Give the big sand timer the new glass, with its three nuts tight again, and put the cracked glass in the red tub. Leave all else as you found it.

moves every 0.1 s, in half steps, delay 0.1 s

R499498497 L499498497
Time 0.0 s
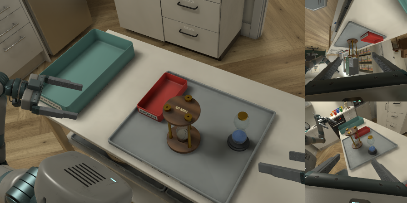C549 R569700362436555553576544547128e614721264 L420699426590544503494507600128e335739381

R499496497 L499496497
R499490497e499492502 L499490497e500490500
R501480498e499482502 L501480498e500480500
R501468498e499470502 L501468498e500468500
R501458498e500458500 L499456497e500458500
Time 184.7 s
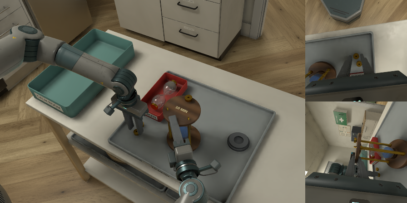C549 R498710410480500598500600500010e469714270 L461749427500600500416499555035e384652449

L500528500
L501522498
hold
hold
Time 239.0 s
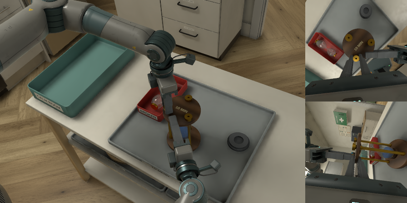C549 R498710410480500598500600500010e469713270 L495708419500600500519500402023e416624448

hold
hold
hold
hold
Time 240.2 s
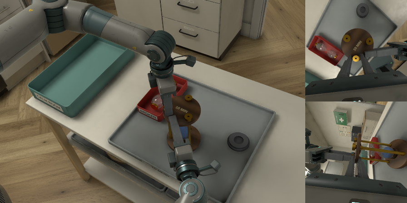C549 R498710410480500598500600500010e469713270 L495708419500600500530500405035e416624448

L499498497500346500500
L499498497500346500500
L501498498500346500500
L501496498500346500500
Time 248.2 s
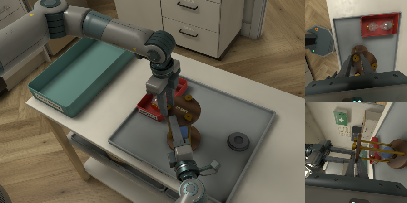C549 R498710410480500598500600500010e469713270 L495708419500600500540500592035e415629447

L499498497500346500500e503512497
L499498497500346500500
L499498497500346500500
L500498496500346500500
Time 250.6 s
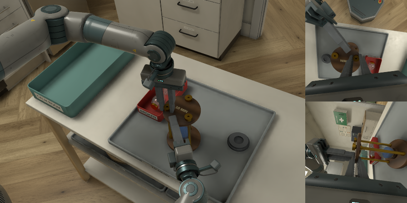C549 R498710410480500598500600500010e469714270 L494708419500600500408500540023e414634447

L501498498500654500500
L501498498500654500500e508480501
L501498496501654498500
L501498496501654498500
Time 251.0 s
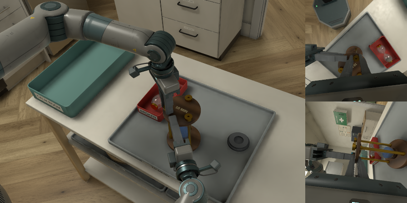C549 R498710410480500598500600500010e469714270 L494708419500600500469500595023e415632447

L501498496500654500500
L501498496500654500500
L501498496500654500500
L501498496500654500500
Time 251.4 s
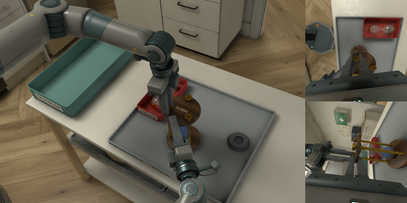C549 R498710410480500598500600500010e469714270 L494708419500600500550500586023e415629447

L501498496500654500500
L501498496500654500500e504488500
L500498496500654500500
L500498496500654500500
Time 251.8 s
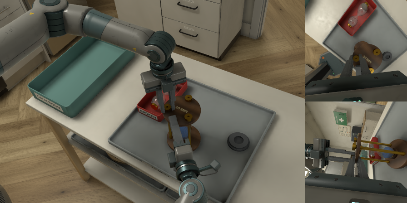C549 R498710410480500598500600500010e469714270 L494708419500600500598500520023e416628447

L500498496500654500500
L500498496500654500500e509484499
L500498496500648500500
L500498496500612500500
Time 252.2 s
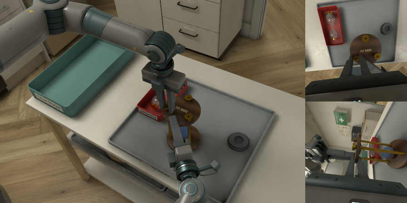C549 R498710410480500598500600500010e469714270 L495708419500600500580500440023e416626448

L500498496500566500500
hold
hold
hold
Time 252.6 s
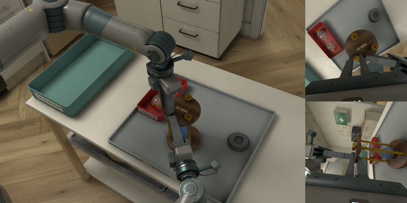C549 R498710410480500598500600500010e469714270 L495708419500600500551500414023e416624448

hold
L500498496500500500512
hold
hold
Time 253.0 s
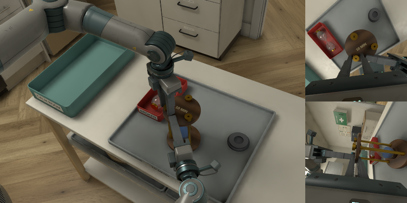C549 R498710410480500598500600500010e469714270 L495708419500600500551500414035e416624448

hold
L498498499500494500500
L498498499500456500500
L499498497500410500500
L499498497500374500500
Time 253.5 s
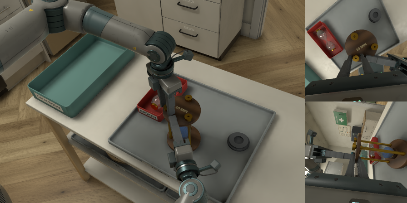C549 R498710410480500598500600500010e469714270 L495708419500600500556500417035e416624448

L499498497500356500500
L499498497500348500500
L501498498500344500500
L501498498500344500500e503510497
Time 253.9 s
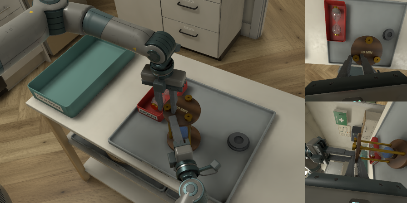C549 R498710410480500598500600500010e469714270 L494708419500600500597500475035e416626448

L499498497500344500500
L499496497500344500500
L499496497500344500500
L499498497500344500500
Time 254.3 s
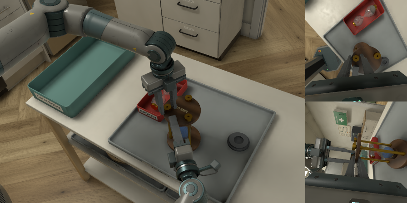C549 R498710410480500598500600500010e469714270 L495708419500600500582500557035e415628447

L499498497500344500500
L499498497500344500500
L499498497502344501500e503508497
L499498497502344501500
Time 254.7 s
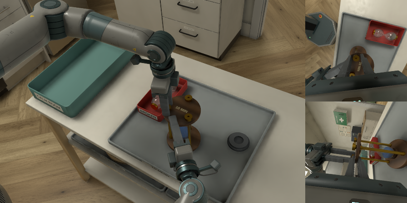C549 R498710410480500598500600500010e469714270 L495708419500600499511500599035e415631447

L500498496500346500500
L500498496500346500500
L499498497500344500500
L501496498500344500500
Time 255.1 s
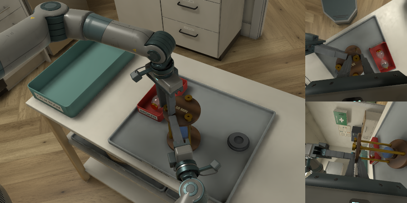C549 R498710410480500598500600500010e469714270 L494708419500600500432500573035e415632447

L499498497500344500500
L499498497500344500500
L499498497500350500500e504514495
L499496497502388501500
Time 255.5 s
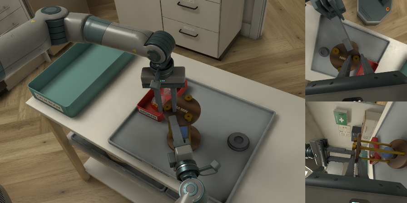C549 R498710410480500598500600500010e469714270 L495708419500600500400500497035e414636447

L499496497502434501481
hold
L500498496500490500500
hold
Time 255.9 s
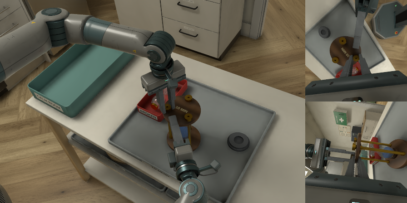C549 R498710410480500598500600500010e469714270 L494708419500600500413500450024e414636446

L500498496500504500500
L500498496500542500500
L500498496500588500500
L500498496500626500500
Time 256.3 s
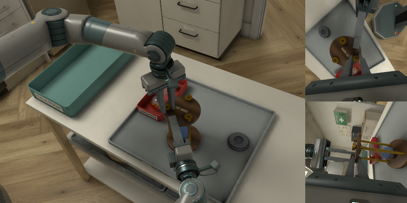C549 R498710410480500598500600500010e469714270 L494708419500600500412500453023e414636446

L499498497500644500500
L499498497500650500500
L499498497500652500500
L499498497500652500500e508480501
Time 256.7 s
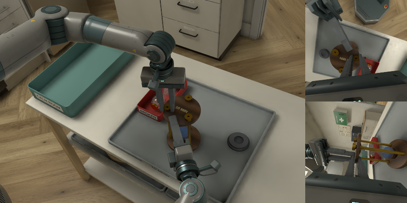C549 R498710410480500598500600500010e469714270 L494708419500600500403500524023e414635447

L500498496500654500500
L501498496500654500500
L501498496500654500500
L501498496500654500500
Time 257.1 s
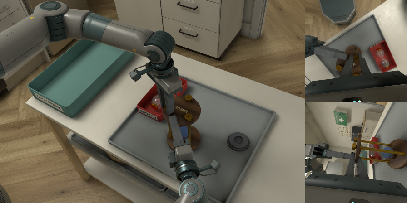C549 R498710410480500598500600500010e469714270 L494708419500600500453500588023e415632447

L500498496500654500500
L500498496500654500500
L501498498500654500500e506484500
L500498496500654500500
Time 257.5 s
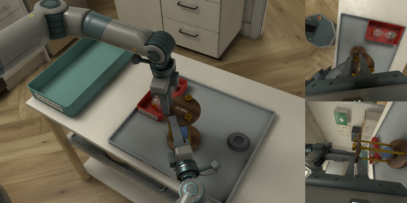C549 R498710410480500598500600500010e469714270 L494708419500600500535500594023e415630447

L501498496500652500500
L500498496500652500500
L501498496500654500500
L500498496500654500500
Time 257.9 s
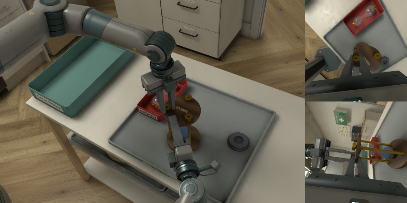C549 R498710410480500598500600500010e469714270 L494708419500600500593500537023e416627448

L500498496500654500500e507488498
L501500496500654500500
L500500496500654500500
L500500496500654500500
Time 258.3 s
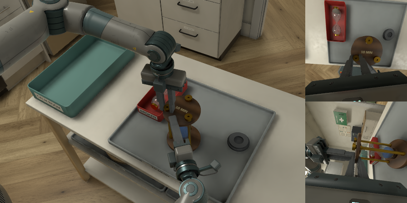C549 R498710410480500598500600500010e469714270 L494708419500600500589500455023e416625448

L500500496500650500500
L500500496500612500500
L500500496500568500500
hold
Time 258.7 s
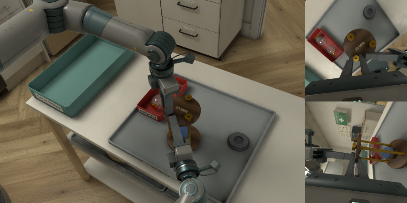C549 R498710410480500598500600500010e469714270 L494708419500600500531500405023e416624448

hold
hold
hold
R499498497500500500524 L500498496500502500512
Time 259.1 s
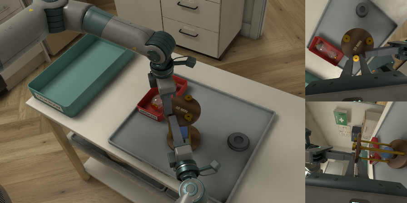C549 R498710410480500598500600500010e469714270 L494708419500600500519500402023e416624448

hold
hold
L499498497
R500498496 L499496497
R502498488 L499488497
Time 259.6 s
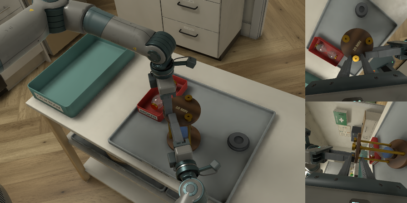C549 R498710410480500598500600500034e469714270 L495708419500600500518500402035e416624448

R505498476 L499474497501498498514
R508498456 L496446499501498496500e493468506
R511498438500500500526 L488422498505500493526
R512498423 L466404500512500481500
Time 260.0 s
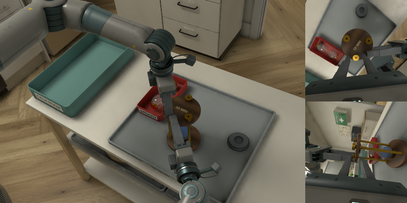C549 R499710408480500598500600500034e469714267 L494705419501600500519500402049e416622448

R514498418502500501540 L441398499519500467518
R514496418502500501528 L423402500524500460500
R514496420502500501514 L419410499521500461506
R511498431 L432430498518500470500
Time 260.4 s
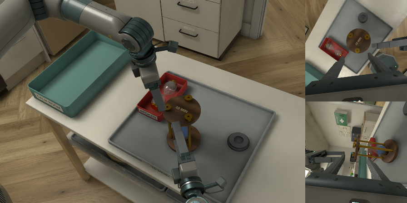C549 R501710396480500598499600500088e470716257 L487690419515598509519506402094e403614453

R509498448 L454450497512500479500
R508498467 L474472496
hold
L496494499501500498500
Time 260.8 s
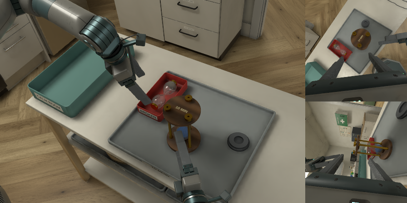C549 R503710387480500598499600500100e470716249 L478681419529594517520511403100e389612456

hold
R497498497
hold
hold
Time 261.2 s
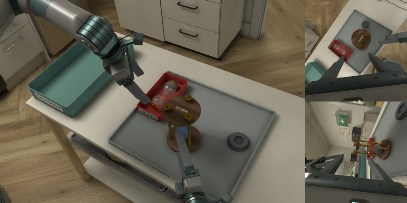C549 R503710386480500598499600500100e470716248 L478680419530594517520511403100e388612456

hold
hold
hold
hold
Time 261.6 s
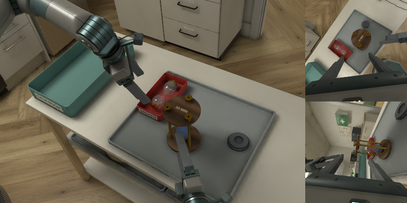C549 R503710386480500598499600500100e470716248 L478680419530594517520511403100e388612456

hold
hold
hold
hold
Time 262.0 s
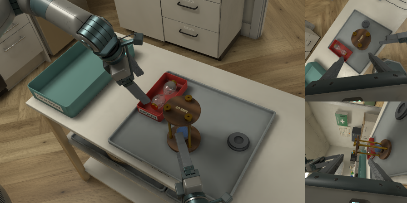C549 R503710386480500598499600500100e470716248 L478680419530594517520511403100e388612456

done
